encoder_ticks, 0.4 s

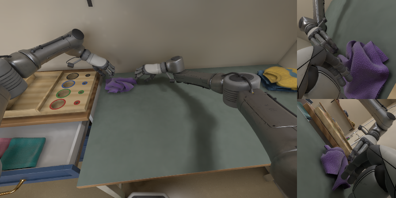R joints 73 30 -89 50 -5 46 58, 765 44 821, 26 51 -82, -19 86 48, 38, tips 14 23 134, 25 78 136, 7 78 135, -11 78 131. L joints 74 51 -64 59 125 -69 -94, 781 259 844, 30 -13 -94, 23 97 -6, 32, tips 15 -27 134, 25 -75 135, 7 -75 135, -12 -75 131. Torso joints 601. Base. Head 0 46. Camera 138 1 1301, 69 0 -72, 0 -100 0
2876,2386,1039,2611,1992,2577,2704,38,14,23,134,25,78,136,7,78,135,-11,78,131,2887,2624,1316,2721,3475,1263,973,32,15,-27,134,25,-75,135,7,-75,135,-12,-75,131,601,0,0,2048,2049,2570

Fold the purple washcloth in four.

2876,2331,1032,2536,2027,2611,2677,38,14,23,134,25,78,136,7,78,135,-11,79,131,2922,2531,1325,2545,3447,1149,862,32,14,-27,134,25,-75,135,7,-75,135,-12,-75,131,606,0,0,2048,2049,2570
